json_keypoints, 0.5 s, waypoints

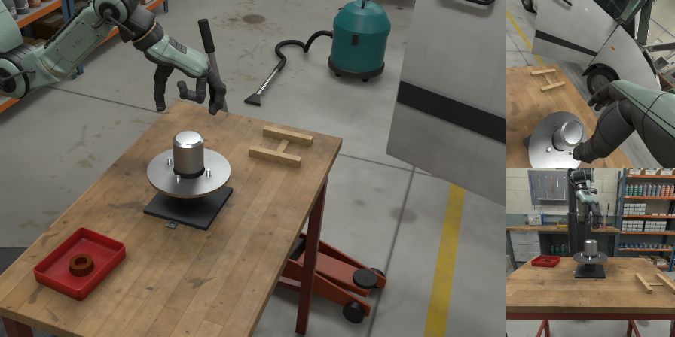R 627 -195 268, 0 1 -100, 100 0 0, 90, tips 19 1 149, 31 110 150, 8 110 150, -14 49 78. Base. Camera 681 -1312 898, 7 81 -58, 100 -6 4
{"arm": {"points": [627.4, -195.6, 387.7, 572.4, -195.0, 267.6, 682.6, -195.0, 267.7], "thumb": [19.4, 1.1, 148.7], "index": [31.1, 110.3, 150.2], "middle": [7.8, 110.5, 149.9], "ring": [-13.7, 48.8, 78.2]}, "base": [0.0, 0.0, 0.000]}

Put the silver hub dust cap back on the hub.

{"arm": {"points": [627.1, -195.1, 413.7, 572.1, -195.7, 293.5, 682.8, -194.2, 293.9], "thumb": [19.7, 0.8, 148.7], "index": [30.5, 110.1, 150.1], "middle": [7.8, 111.4, 149.9], "ring": [-13.7, 48.3, 79.1]}, "base": [0.2, 0.0, -0.001]}
